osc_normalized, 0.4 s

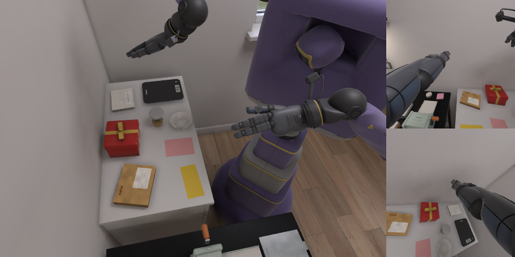R 418 -404 1284, 17 2 -98, 8 -100 -1, 27, tips 51 88 63, 26 130 84, 7 130 84. L 427 -77 1269, -1 -68 -73, -91 31 -27, 27, tips 51 -88 63, 26 -130 84, 7 -130 84. Camera 834 -4 1721, -52 -33 -79, -56 83 3

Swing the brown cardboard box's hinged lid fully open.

[0.222, 0.005, 0.134, 0.014, 0.100, 0.293, 0.35, 0.000, 0.000, 0.000, 0.000, 0.000, 0.000, 0.000, 0.000, 0.000, 0.098, -0.179, -0.015, 0.264, -0.199, -0.298, 0.34, 0.000, 0.000, 0.000, 0.000, 0.000, 0.000, 0.000, 0.000, 0.000]
